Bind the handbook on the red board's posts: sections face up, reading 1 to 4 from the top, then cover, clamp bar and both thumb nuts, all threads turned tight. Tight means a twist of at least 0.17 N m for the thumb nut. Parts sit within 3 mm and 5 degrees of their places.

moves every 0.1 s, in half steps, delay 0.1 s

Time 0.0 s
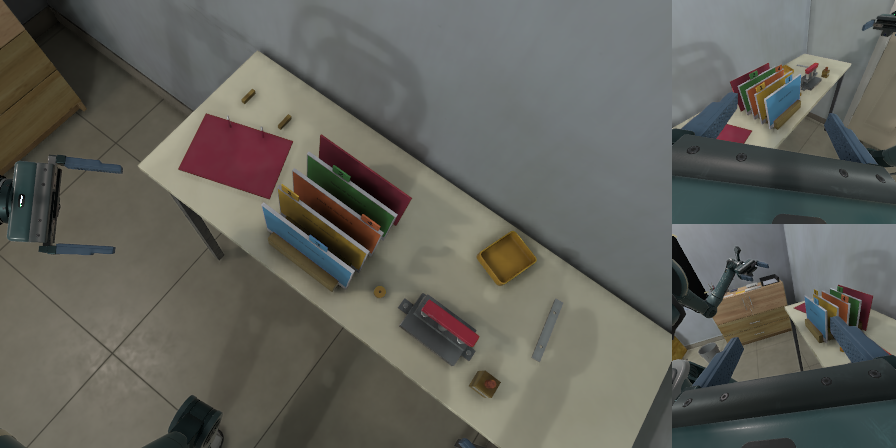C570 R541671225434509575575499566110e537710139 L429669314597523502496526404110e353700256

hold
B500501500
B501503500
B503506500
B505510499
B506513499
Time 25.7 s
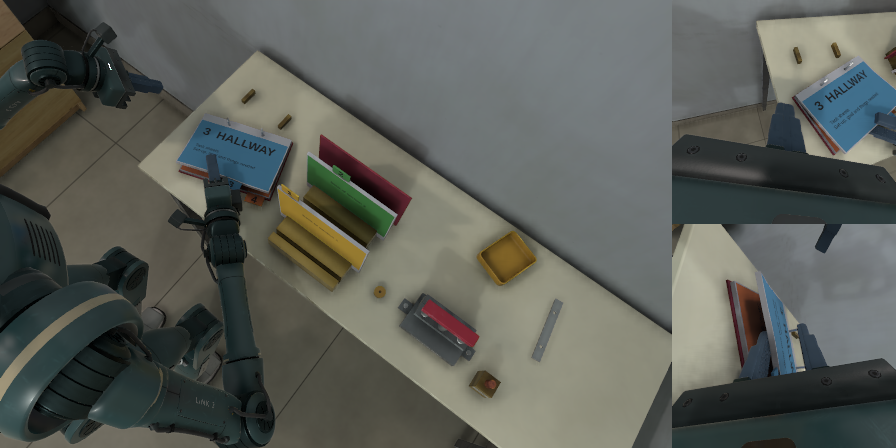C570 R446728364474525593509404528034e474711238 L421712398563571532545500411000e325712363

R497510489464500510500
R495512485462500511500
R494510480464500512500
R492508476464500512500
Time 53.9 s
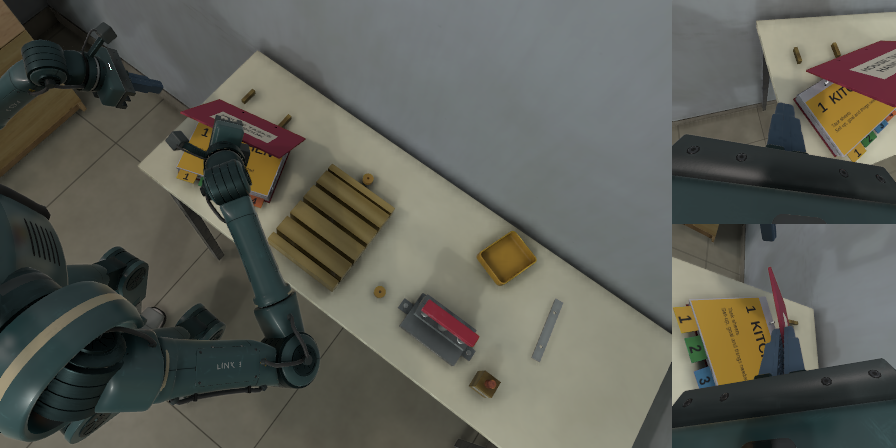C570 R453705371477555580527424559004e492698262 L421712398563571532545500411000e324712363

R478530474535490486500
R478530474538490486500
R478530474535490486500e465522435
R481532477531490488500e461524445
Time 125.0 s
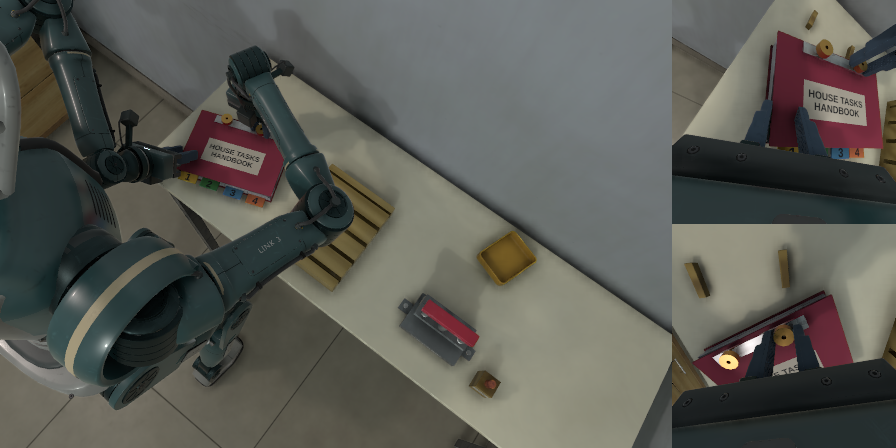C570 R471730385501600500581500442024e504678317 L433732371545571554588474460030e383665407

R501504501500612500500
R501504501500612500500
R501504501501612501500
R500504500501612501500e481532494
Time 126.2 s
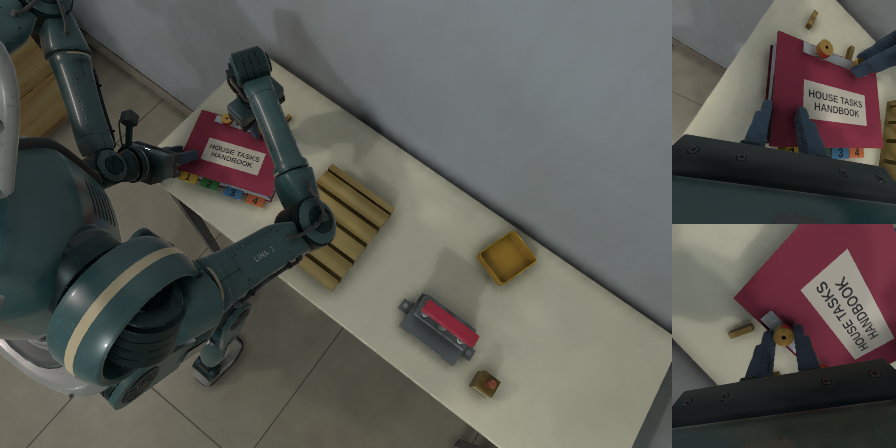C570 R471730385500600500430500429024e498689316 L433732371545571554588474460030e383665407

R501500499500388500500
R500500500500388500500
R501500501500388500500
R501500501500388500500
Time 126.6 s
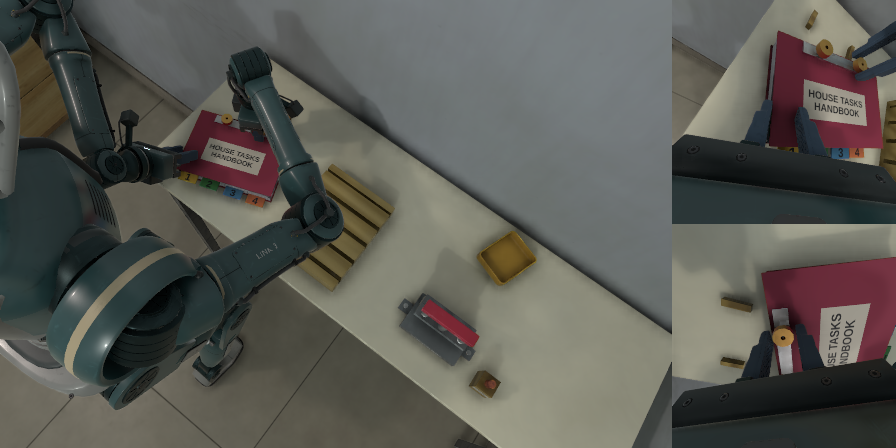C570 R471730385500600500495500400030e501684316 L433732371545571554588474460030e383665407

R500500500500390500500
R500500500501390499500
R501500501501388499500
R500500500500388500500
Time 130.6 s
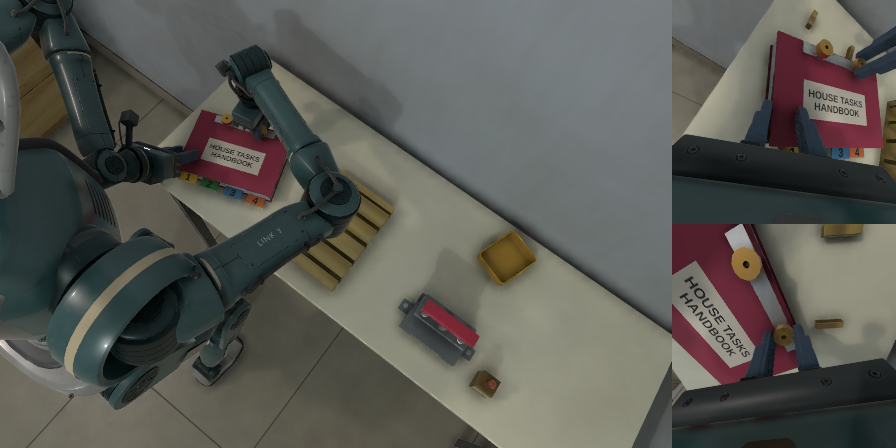C570 R472730385501600500554500584024e507671319 L433732371545571554588474460030e383665407

R496502502501612501500
R499502501501612501500
R499502501501612501500
R499502501500612503500
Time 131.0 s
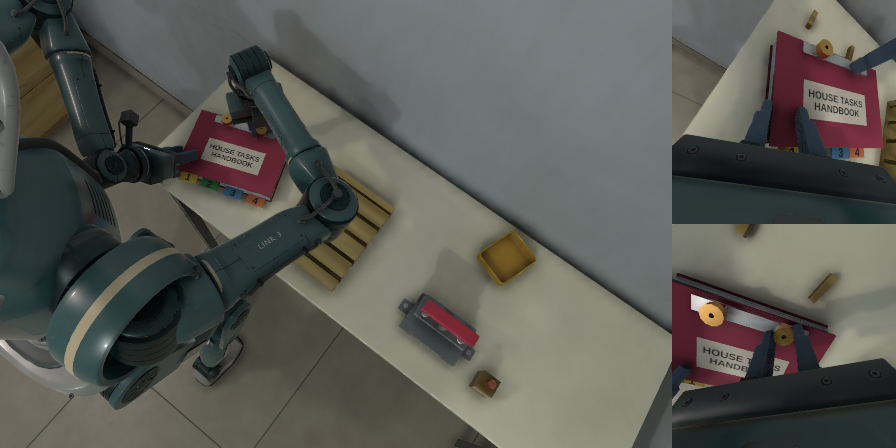C570 R471730385501600500598499519024e506674318 L433732371545571554588474460030e383665407

R499502501500612503500
R499502501501612501500
R499502501500610500500e489526495
R499502501499610501500
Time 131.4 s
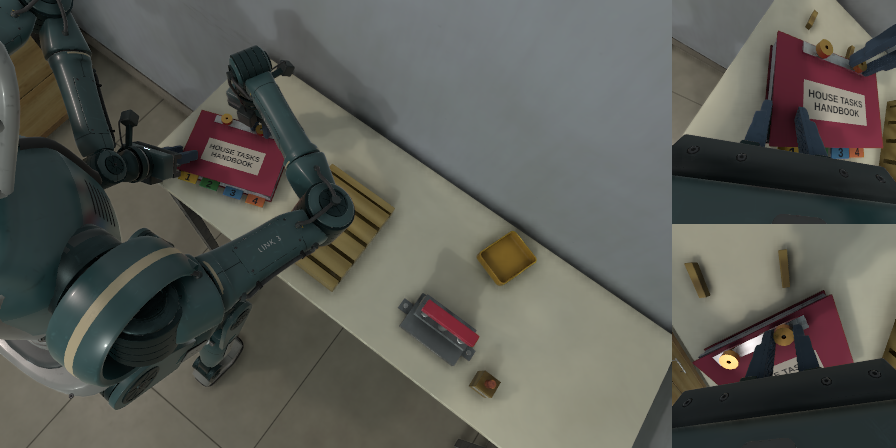C570 R471730385500600500581500441024e505678317 L433732371545571554588474460030e383665407

R501504501500612503500
R501504501501612501500
R501504501500612500500
R500504500500612500500
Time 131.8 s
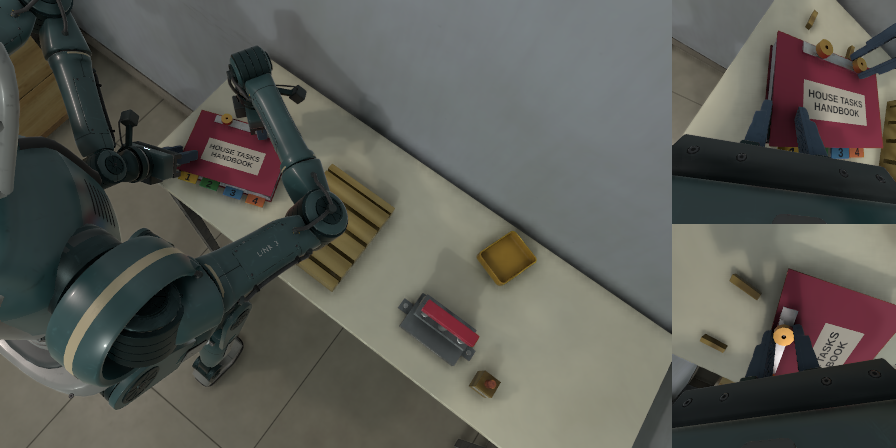C570 R471730385500600500514500401024e502683317 L433732371545571554588474460030e383665407

R501504499500612500500
R501504499499604501500
R501504499499566501500
hold
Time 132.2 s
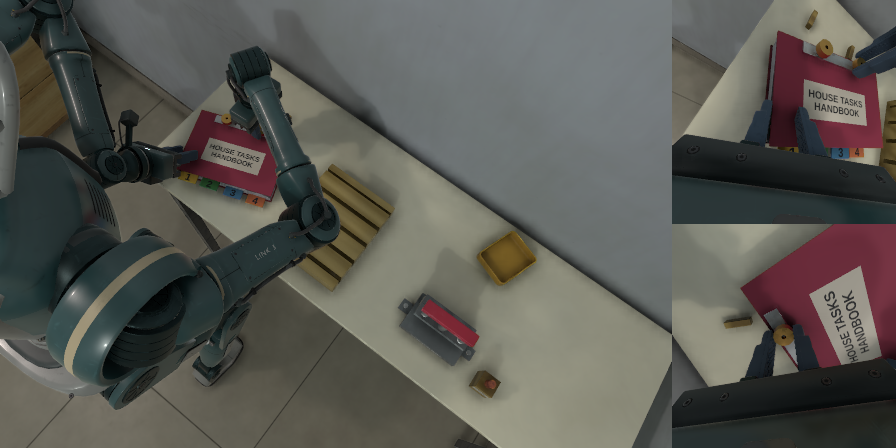C570 R471730385500600500439500421024e499687316 L433732371545571554588474460030e383665407

R501504499500504500500
hold
hold
R501504499499454499510
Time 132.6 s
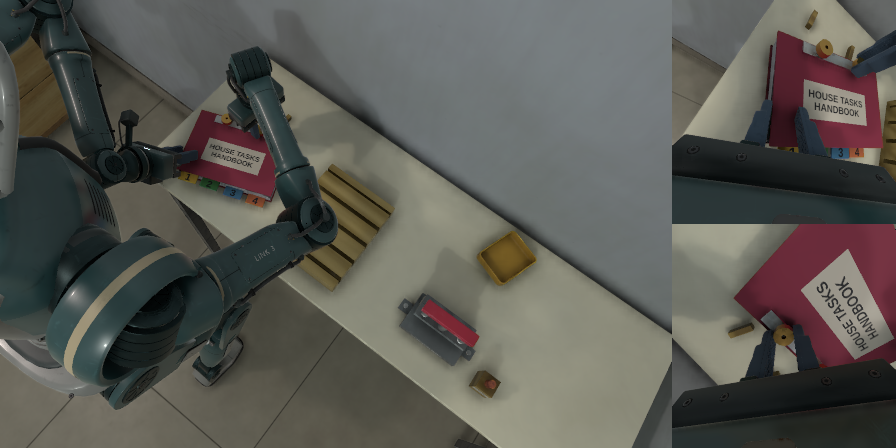C570 R471730385500600501430501428024e499688316 L433732371545571554588474460030e383665407

R501504499499408499507
R500502500500388500500
R501498501500388500500
R500498500500388500500
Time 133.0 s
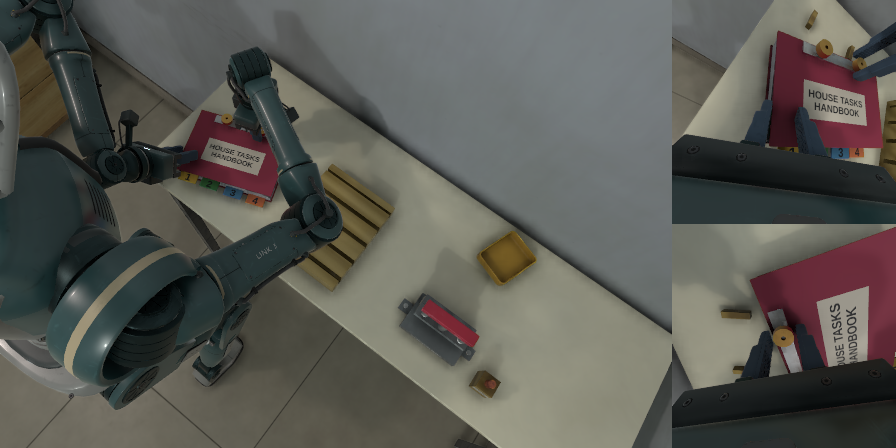C570 R471731385500600500475500403031e501685316 L433732370545571554588474460030e383665406

R500500500500388500500
R500500500500388500500
R501500501500388500500
R501500501500390500500
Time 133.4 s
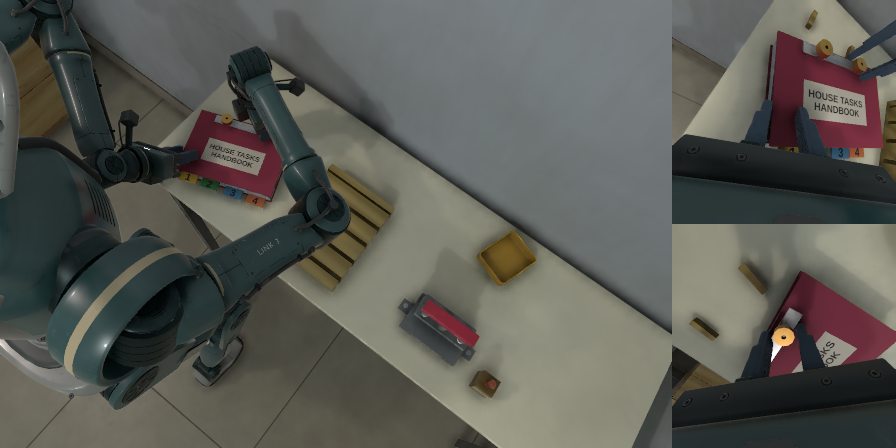C570 R471730385500600500553500415031e503680317 L433732370545571554588474460030e383665407

R500500500500390500500
R500500500501388499500
R499500501501388499500
R500500500500388500500
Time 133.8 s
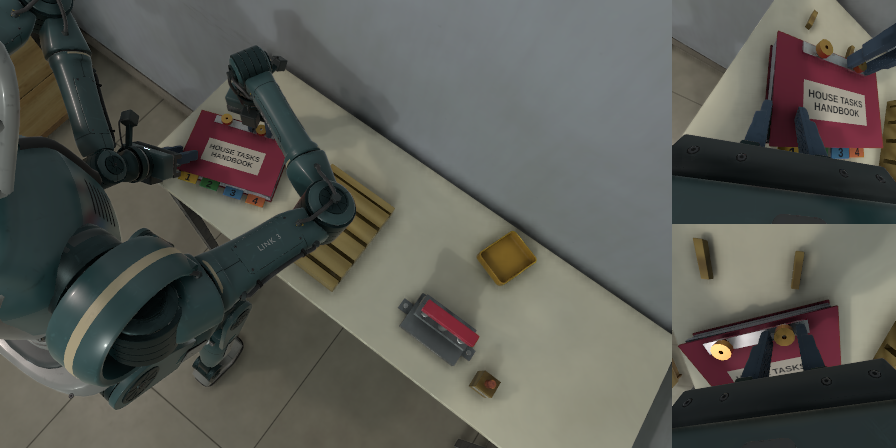C570 R471730385500600500598500480031e505675318 L433732370545571554588474460030e383665407

R501500501500388500500
R501500501500388500500
R500500500500388500500
R500500500500388500500
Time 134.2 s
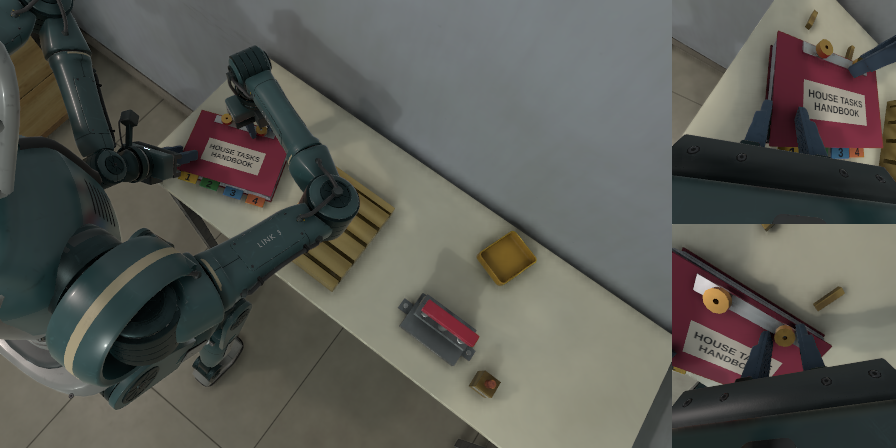C570 R471730385500600500582500558031e506671319 L433732370545571554588474460030e383665407

R500500500500388500500
R501502501500388500500
R500500500500388500500
R500500500500388500500
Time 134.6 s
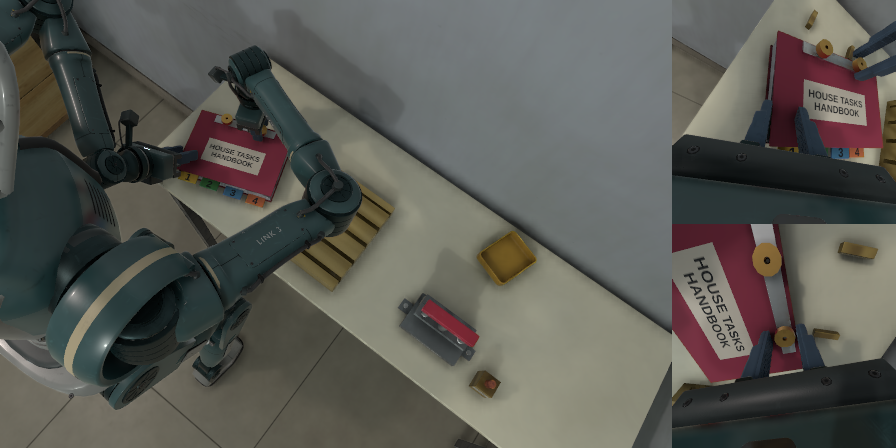C570 R471730385500600500514500599031e507668319 L433732370545571554588474460030e383665407

R499500501500388500500
R501500501500390500500
R501500501501388499500
R500502500501388499500
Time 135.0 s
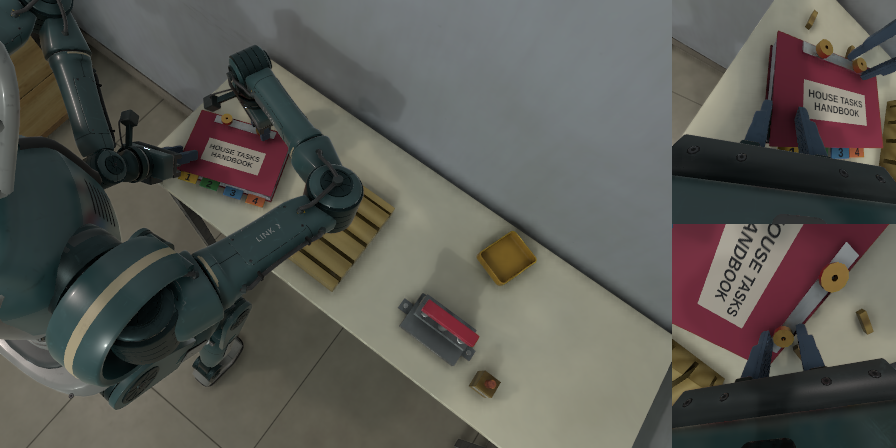C570 R471730385500600500438500579031e508665320 L433732370545571554588474460030e383665407

R500500500500388500500
R500500500499388499500
R500500500500396500500
R499500501500432500500
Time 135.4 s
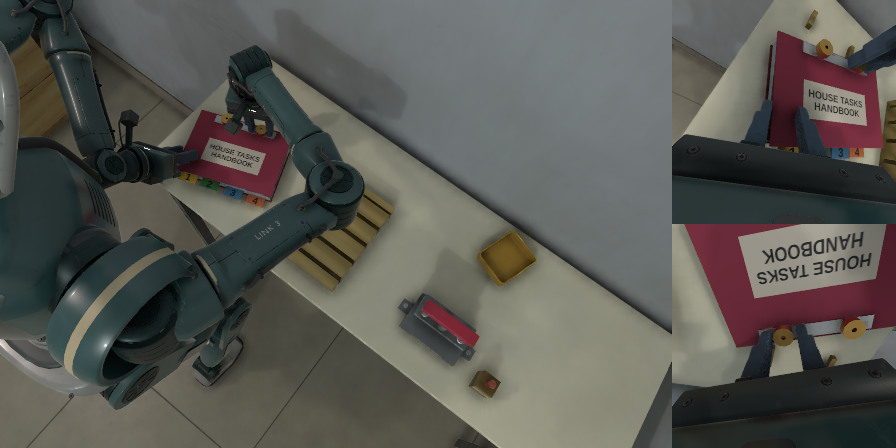C570 R471730385500600500400500510031e508663320 L433732370545571554588474460030e383665407

hold
hold
hold
R501500501500544500484
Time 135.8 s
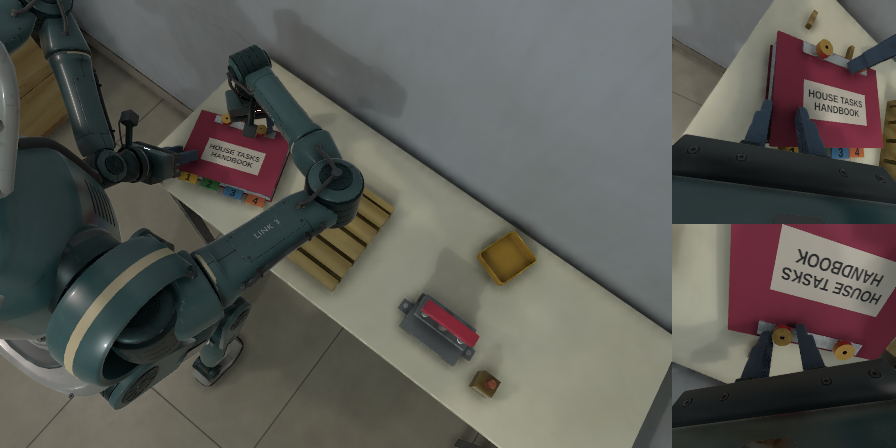C570 R471730385500600500402500480031e508662320 L433732370545571554588474460030e383665407

R500502500500590500500e500518494
R500502500500610500500
R499502499499612501500
R497502500500612503500
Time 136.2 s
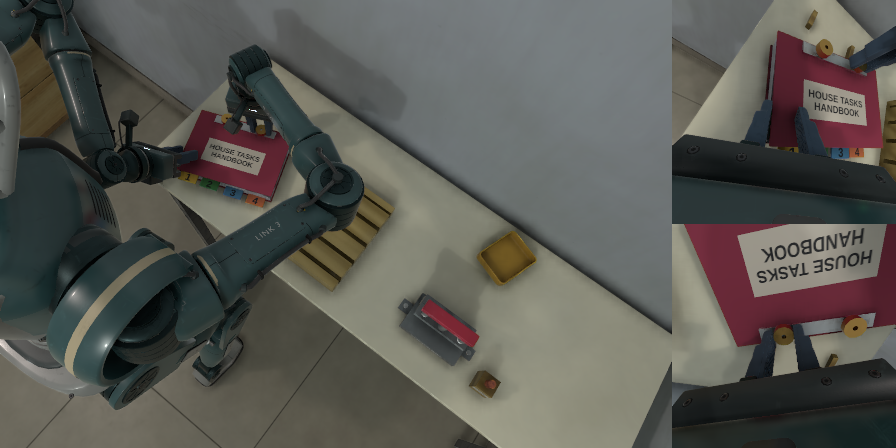C570 R472730385501600500405501531024e508665320 L433732370545571554588474460030e383665407

R497502500500612503500
R496502499500610503500
R496502499500612503500
R497502500500612503500
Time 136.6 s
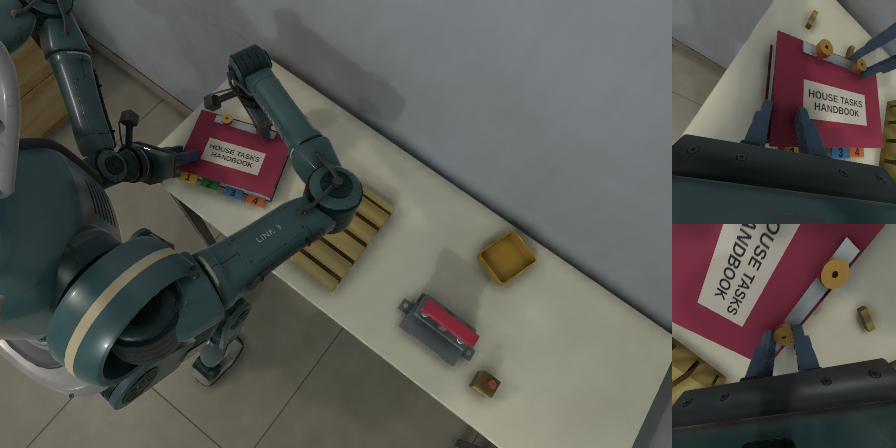C570 R472730385501600500456501590024e507667320 L433732370545571554588474460030e383665407

R497502500500612503500
R497502500501612501500
R497502500501610501500
R496502502501610501500
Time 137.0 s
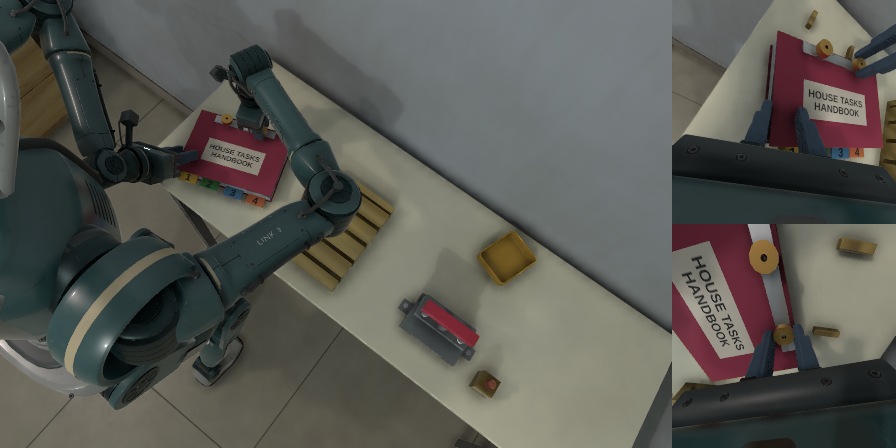C570 R472730385501600500536500593024e507670319 L433732370545571554588474460030e383665407

R496502502501612501500
R496502502501612501500
R499502501501612501500
R499504501501612501500
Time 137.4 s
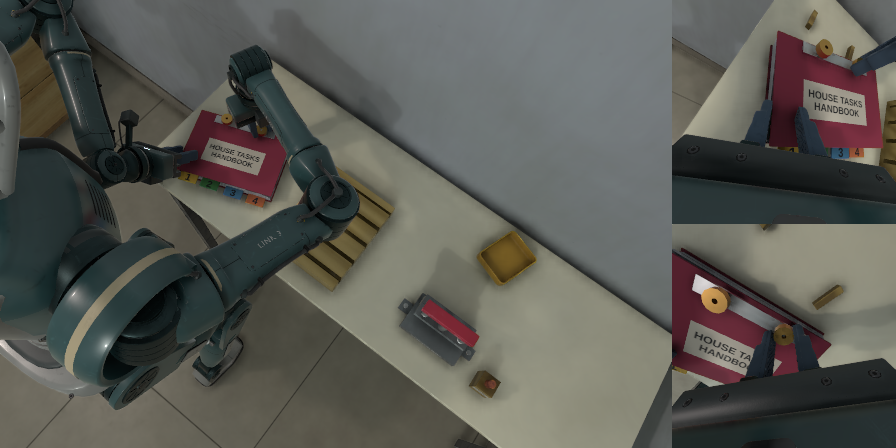C570 R472730385500600500592500539024e506673318 L433732370545571554588474460030e383665407

R499504501500614500500
R499504501500612500500
R499504501500608503500
R499504501500582503500
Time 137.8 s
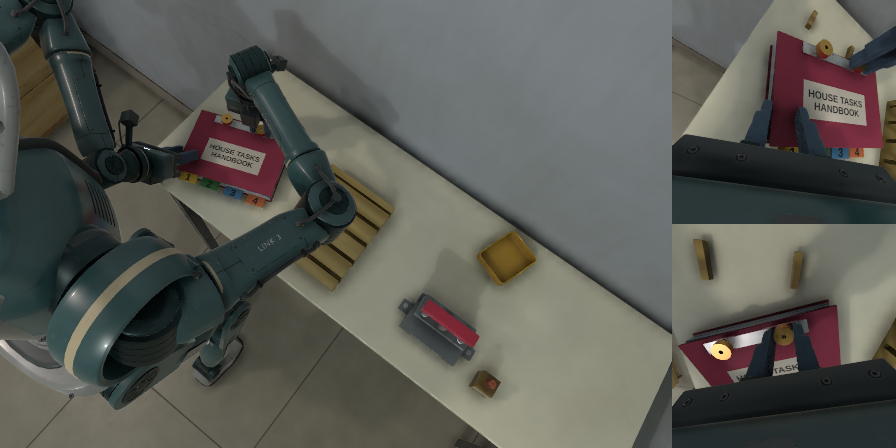C570 R471730385500600500592500460024e505676318 L433732370545571554588474460030e383665407

R499504501500556500500
R499504501500542500500e493514499
R500504500500538500500
R500504500500538500500
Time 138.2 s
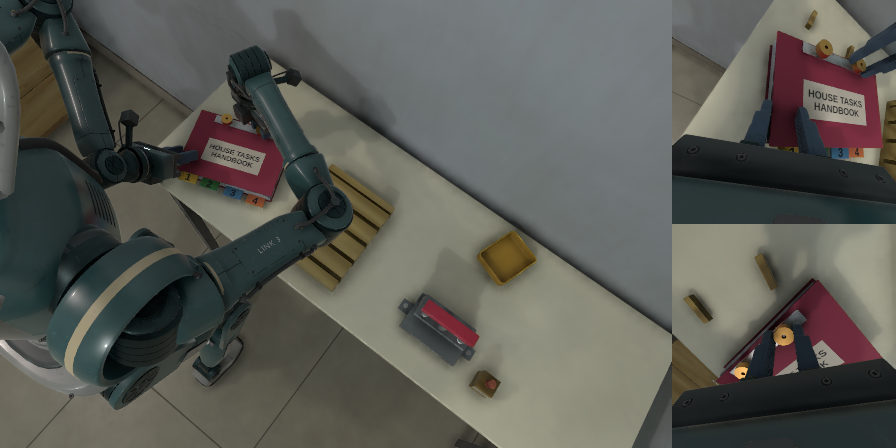C570 R471730385500600500564500423024e504679317 L433732370545571554588474460031e383665407

R500504500501542501500
R501504501501568501500
R501504501499596501500
R501504501499610501500
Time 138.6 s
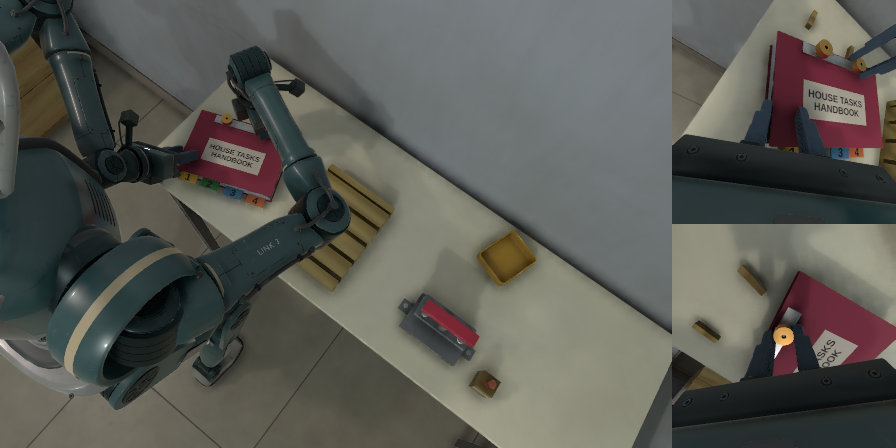C570 R471730385500600500533500406024e503681317 L433732370545571554588474460031e383665407

R500504500500608500500
R500504500500584500500
R501504499500556500500
R501504499500542500500
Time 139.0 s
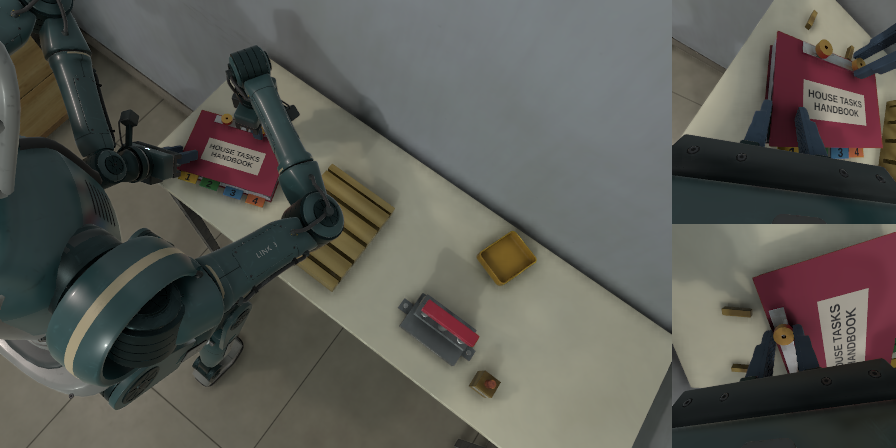C570 R471730385500600500464500407024e501685317 L433732370546571554588474460031e383665407

R501504499500540500500
R501504499500540500500
R501504499500536500500
R501504499500524500500
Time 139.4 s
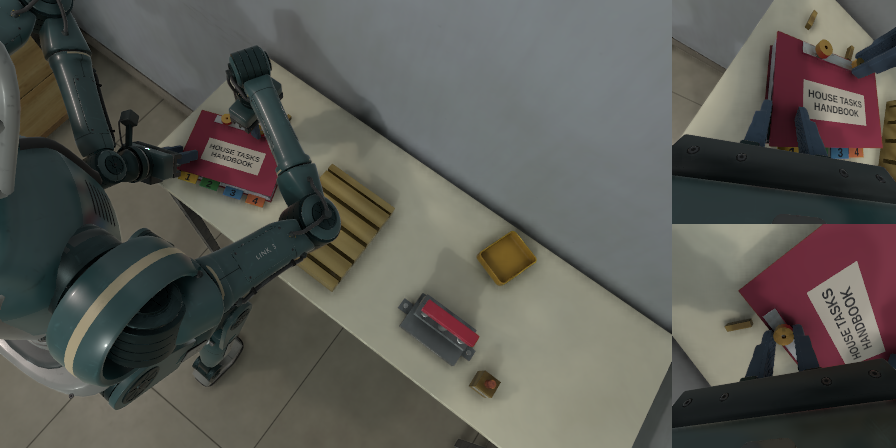C570 R471730385500600500439500421024e499686316 L433732370546571554588474460031e383665407

hold
hold
R501504499500502500510
R501504499500500500507
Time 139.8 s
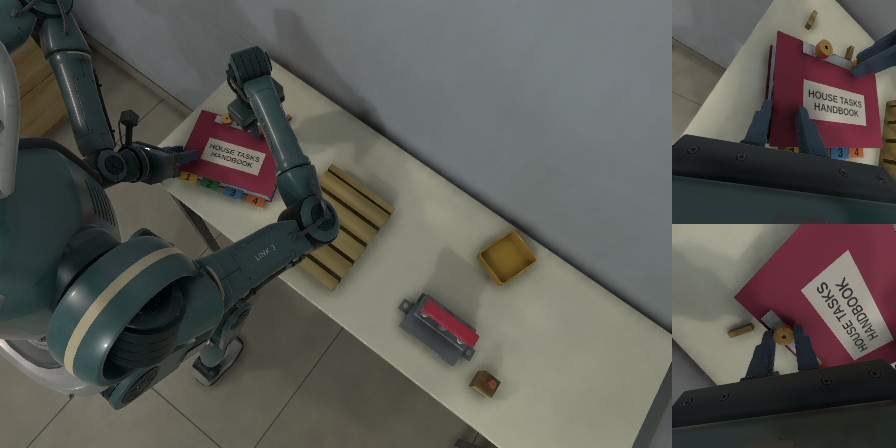C570 R471730385500600500431500428024e499687316 L433732370546571554588474460031e383665407

hold
R500500500500500500500
R500500500500494500500
R499500501500458500500
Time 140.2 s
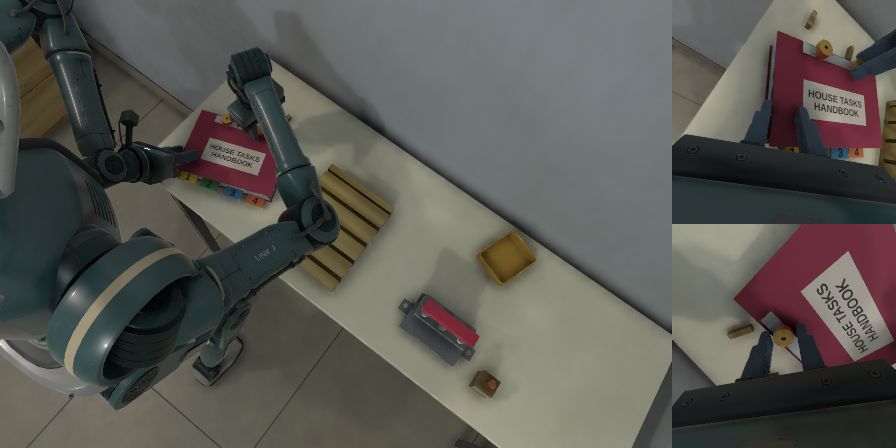C570 R471730385500600500431500428031e499687316 L433732370546571554588474460031e383665407

R500500503500420500500
R501500501500402500500
R501502499500400500500
R500500500500398500500
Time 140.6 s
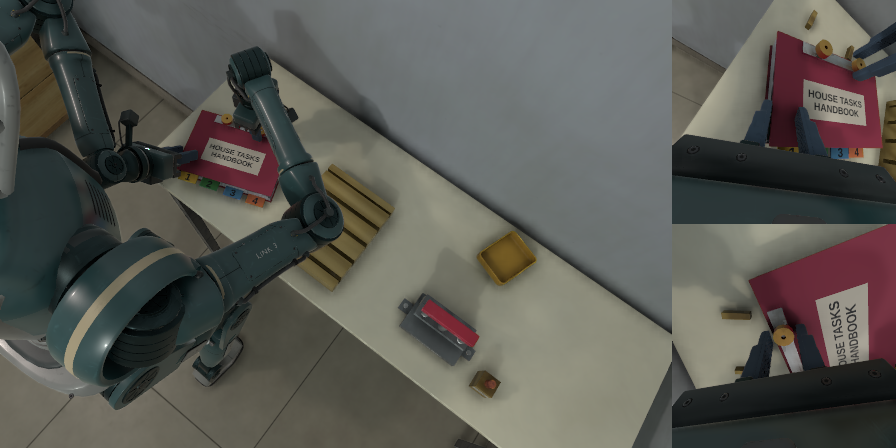C570 R471730385500600500471500404031e501684316 L433732370546571554588474460031e383665407

R500500503500396500500
R501500501500398500500
R500500500500398500500
R500500500501398499500
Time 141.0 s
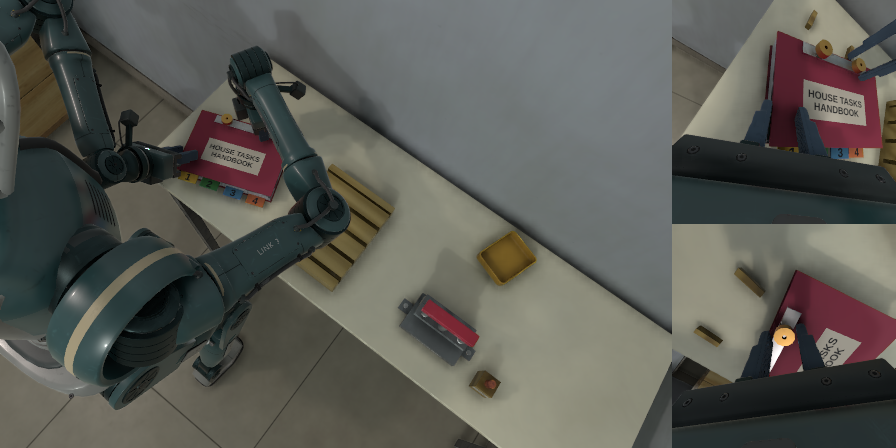C570 R471730385500600500544500410031e504680317 L433732370546571554588474460031e383665407

R499500501501396499500
R500500500500398500500
R500500500500398500500
R501500501500398500500
